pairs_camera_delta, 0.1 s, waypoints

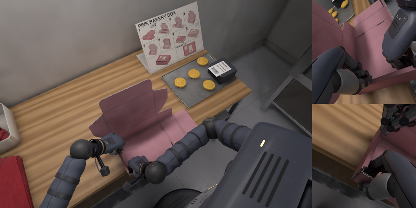R -95 312 866, -12 69 71, -55 -64 53, 0, tips 15 43 123, 21 56 124, 4 56 124, -13 55 121, -28 55 109. L -160 207 846, 0 53 85, -74 56 -36, 0, tips 12 -43 124, 21 -47 124, 4 -51 124, -13 -50 121, -27 -52 109. Base. Camera 1728, 0 -54 -84

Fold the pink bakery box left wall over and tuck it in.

R: position x=+0 y=+0 z=+1 rotation rx=-0.1 ry=+0.5 rz=-0.1 thumb thumb_x=+0 thumb_y=+23 thumb_z=-11 index index_x=+0 index_y=-11 index_z=-4 middle middle_x=+1 middle_y=-8 middle_z=-4 ring ring_x=+0 ring_y=-2 ring_z=-1 little little_x=+1 little_y=+0 little_z=+0 | L: position x=-1 y=+0 z=+1 thumb thumb_x=+3 thumb_y=-1 thumb_z=-1 index index_x=+0 index_y=-3 index_z=+1 middle middle_x=+0 middle_y=-1 middle_z=+1 ring ring_x=+0 ring_y=-1 ring_z=+0 little little_x=+0 little_y=-1 little_z=+0 | base forward=+0 left=+0 turn_left=+0.0
